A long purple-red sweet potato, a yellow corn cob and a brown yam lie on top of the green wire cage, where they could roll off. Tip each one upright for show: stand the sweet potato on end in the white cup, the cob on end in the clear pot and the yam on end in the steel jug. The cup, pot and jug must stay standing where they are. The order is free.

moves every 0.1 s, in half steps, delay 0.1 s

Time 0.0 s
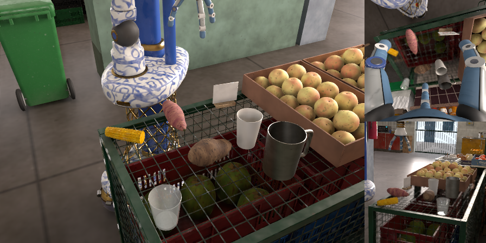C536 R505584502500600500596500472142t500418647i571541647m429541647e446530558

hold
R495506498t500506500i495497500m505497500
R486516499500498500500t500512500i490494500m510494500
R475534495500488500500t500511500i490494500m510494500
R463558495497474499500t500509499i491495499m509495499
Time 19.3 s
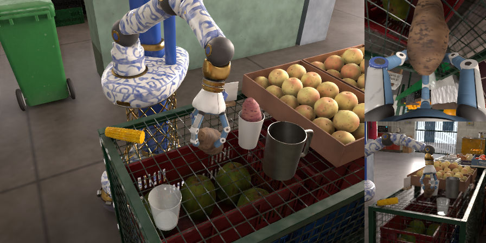C536 R509639428482594470551483415064t500458646i532528646m468519641e490567521

R514458513449470523500
R514458513449470519500
R514458513450468516500
R511456512454464511500
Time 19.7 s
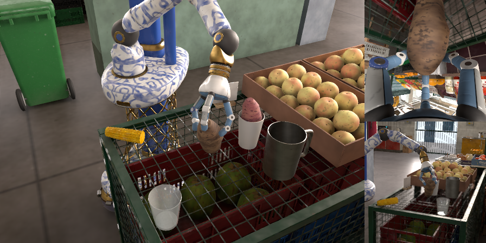C536 R512631430478573435571466438064t500458646i532528646m468519641e498561543

R513450511458460507500
R514440508465454503500
R516434505473448501500
R520428498483442498500
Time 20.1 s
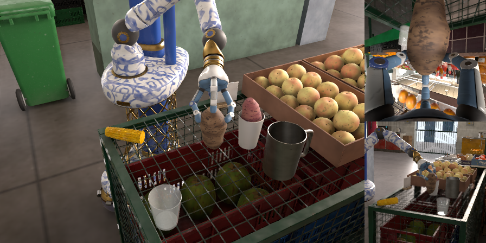C536 R516620431498549413586457473064t500458646i532527646m468519641e501560560

R522428495492440498500
R527430490496442497500
R530434488499446498500
R533442489499454498500
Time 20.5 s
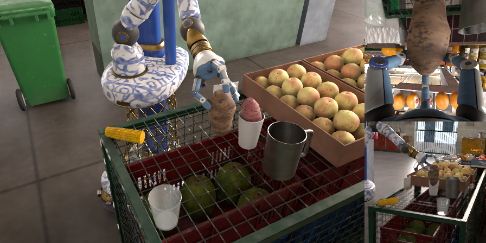C536 R522606430534542416588455514065t500458646i532527646m469519641e483545554

R533446489499460498500
R539452488499462498500
R547456486499460498500
R561464483501452497500
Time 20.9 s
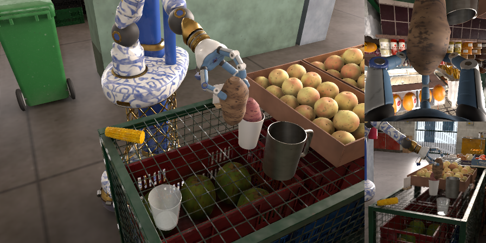C536 R530596428558541429580455540065t500458646i532527646m469519641e465539542

R578470480502444499500
R589482479502442499500
R592492480499446498500
R586498483499454498500
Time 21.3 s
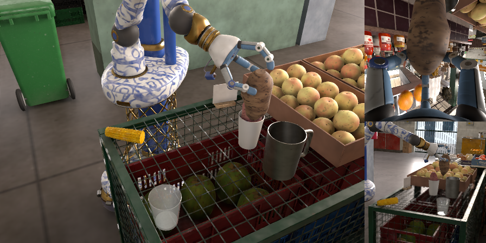C536 R546591426579542456560455566064t500458646i532527646m469519641e469546528

R578502485501462497500
R563506491500472496500
R548506492498482496500
R532502496498490496500
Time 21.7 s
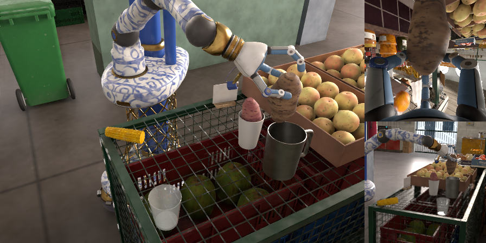C536 R563592424588542481539454580064t500458646i532527646m469519641e475564511

R519500497
R508498498501498497500
hold
hold
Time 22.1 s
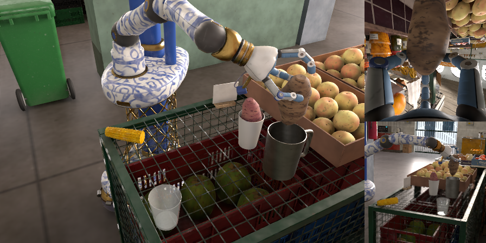C536 R568593424590541485535454582064t500458646i532527646m469519641e477572507

hold
R499504498
R498512496
R496526497496500500500
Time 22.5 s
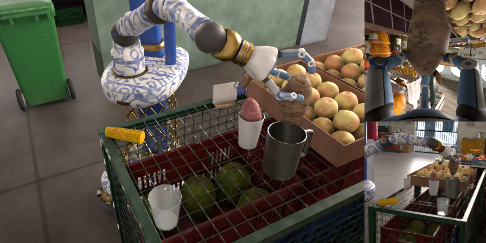C536 R568593423590541485535454582064t500458646i532527646m469519641e477572506

R496538500494500501500
R498546505491500500500
R500552509491500500500
R500560509491502500500
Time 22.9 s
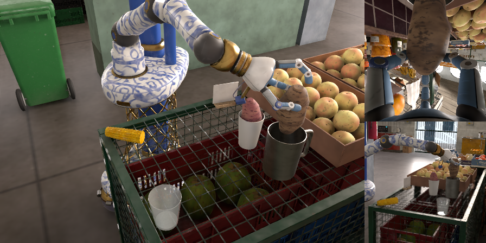C536 R568601423590540483534458584064t500458646i532527646m469519641e477571507

R499566507494500501500
R497566504496500502500
R498562501
R498548501
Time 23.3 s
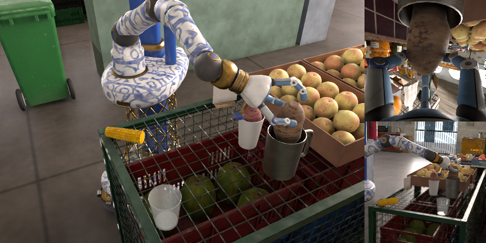C536 R568615424590540481535462586064t500458646i532527646m469519641e478571508

R498534501
R498518501
R498508501
hold
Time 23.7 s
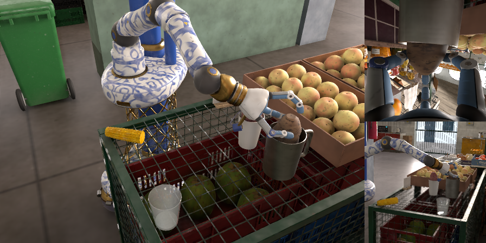C536 R568623424590540481535462586064t500458646i532527646m469519641e479574506

hold
hold
R501498502t500512497i487487496
Rt500499500i499500500
Ri501500500m499501500
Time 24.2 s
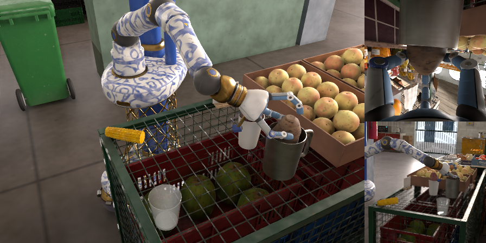C536 R568623424590540481535462586065t500457646i532528646m469519641e479574506

R498498501t500499500i502500500m498501500
Rt500497500i505500500m495502502
Ri506498500m494503503
Ri505497501m495502504
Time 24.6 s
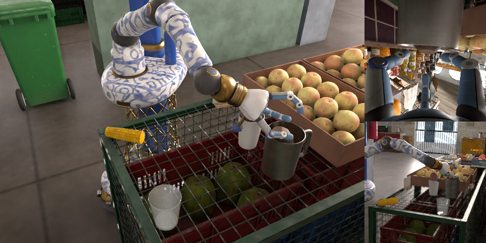C536 R568623424590540481535462586068t500456646i534528646m466520642e479574506

Ri504497501m497502503
Rm498501502
Ri501498500
hold
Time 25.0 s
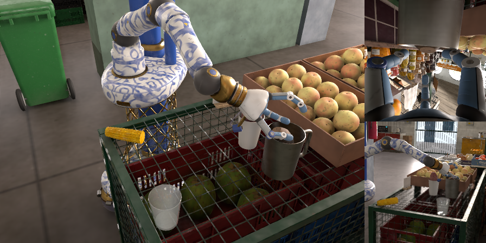C536 R568623424590540481535462586076t500454646i540523647m460523646e479574506

hold
R498494501
R494484501
R489466501
R480452504e495472516
R459448513504502500500
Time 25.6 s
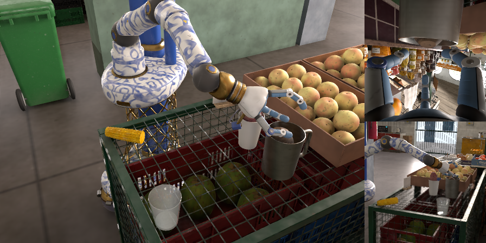C536 R567620424590540481535462586076t500454646i540523647m460523646e478572507

R435450519511504503500
R413466524525510509500
R403486527540518515500
R404500529549524519500
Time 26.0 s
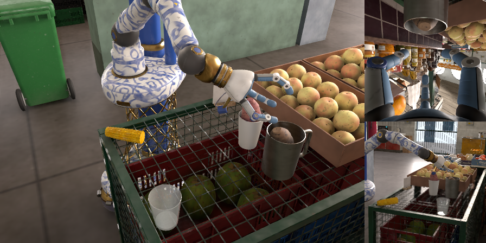C536 R554611428588544481539456581076t500454646i540523647m460523646e473560513

R411506528555530522500
R414510526556534524500
R417514527556538524500
R414516526553542526500
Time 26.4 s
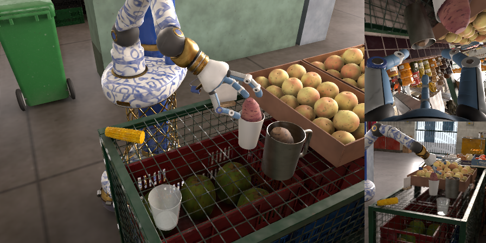C536 R535612434577562483561438550076t500454646i540523647m460523646e469552520

R414518526551544527500
R414520526549548528500
R416524525547550527500
R416526525543552529500
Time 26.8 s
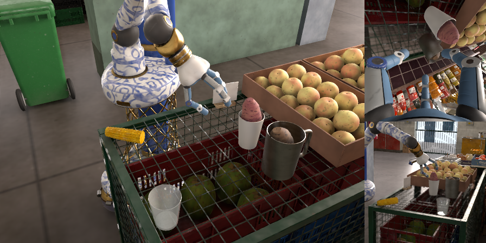C536 R517616439560579487580440504076t500454646i540523647m460523646e468548526

R417530527539554531500
R417532527535558531500
R416534525533560532500
R418534524529560532500
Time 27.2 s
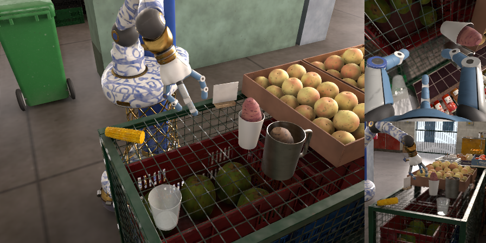C536 R499622445539592492582461458076t500454646i540523647m460523646e470546529

R419538523525562534500
R420542525521564534500
R420546525517564536500
R420552525514560534500e557538501
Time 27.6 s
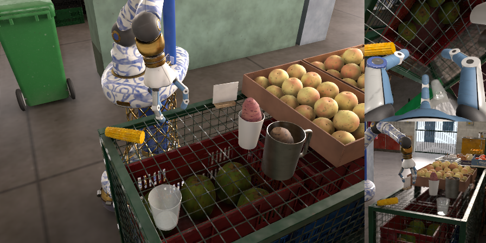C536 R481630450516599497560488421076t500454646i540523647m460523646e475548531

R422556524510552531500e563548495
R432558521503538523500
R443554517501524515500
R461540512
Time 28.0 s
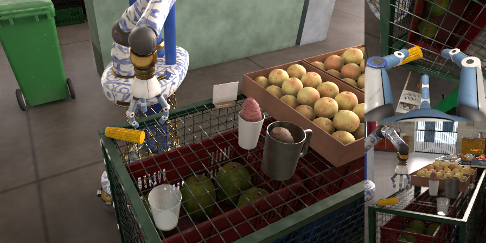C536 R465641455495600502528503404076t500454646i540523647m460523646e485556530

R479524507500504504500
R490512503
hold
hold
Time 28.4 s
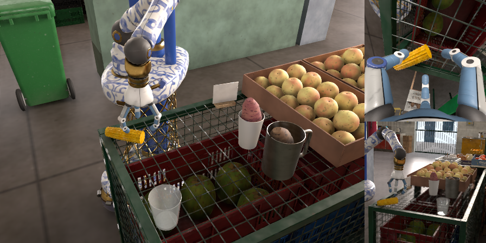C536 R460647457492600502522504403076t500454646i540523647m460523646e487558529

hold
R501510502t500503500i498499500m502498500
R501522502i496498500m503498500
R498538501t500509499i488493498m512493498
